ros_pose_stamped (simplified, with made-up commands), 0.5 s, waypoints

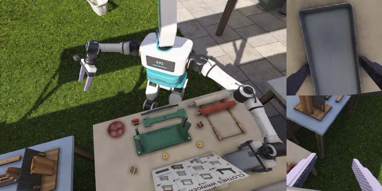R 482 -402 334, 53 -31 -79, -50 -87 0, 89. L 426 693 22, 0 0 -100, -78 -63 0, 128. Base. Camera 790 245 1017, -46 -30 -84, -42 90 -9
right_pose: {position: {x: 0.4815, y: -0.4019, z: 0.3336}, orientation: {x: 0.913, y: -0.246, z: 0.315, w: 0.084}}
right_gripper: {position: 0.0890}
left_pose: {position: {x: 0.4265, y: 0.6926, z: 0.0217}, orientation: {x: -0.903, y: 0.430, z: 0.000, w: 0.001}}
left_gripper: {position: 0.1280}
base: {forward: 0.0000, left: 0.0000, turn_left: 0.000}

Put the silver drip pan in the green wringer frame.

right_pose: {position: {x: 0.4816, y: -0.4020, z: 0.3335}, orientation: {x: 0.913, y: -0.246, z: 0.315, w: 0.084}}
left_pose: {position: {x: 0.4208, y: 0.6992, z: 0.0217}, orientation: {x: -0.903, y: 0.430, z: 0.003, w: 0.003}}
left_gripper: {position: 0.0880}
base: {forward: -0.0002, left: 0.0000, turn_left: 0.000}
